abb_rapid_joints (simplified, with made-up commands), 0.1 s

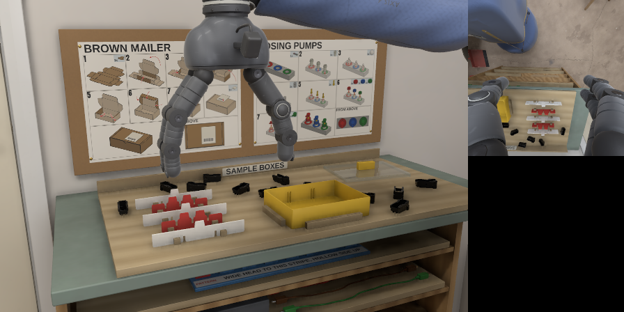R joints 161 -13 -100 66 66 108 -123, 284 388 224, -1 0 -100, 3 100 0, 142, tips 0 -83 177, 15 81 179, -15 81 179. Torso joints 82. Base. Camera -247 583 364, 91 -34 -25, -36 -93 -1
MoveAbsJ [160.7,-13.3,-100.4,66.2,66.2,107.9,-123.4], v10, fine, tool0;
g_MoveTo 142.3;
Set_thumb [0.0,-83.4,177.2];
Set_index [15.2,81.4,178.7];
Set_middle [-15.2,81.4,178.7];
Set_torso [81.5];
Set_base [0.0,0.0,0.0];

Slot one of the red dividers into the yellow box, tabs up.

MoveAbsJ [159.8,-12.2,-101.0,67.2,61.5,107.0,-119.5], v60, fine, tool0;
g_MoveTo 126.7;
Set_thumb [0.0,-75.4,176.2];
Set_index [15.2,71.4,177.8];
Set_middle [-15.2,71.4,177.8];
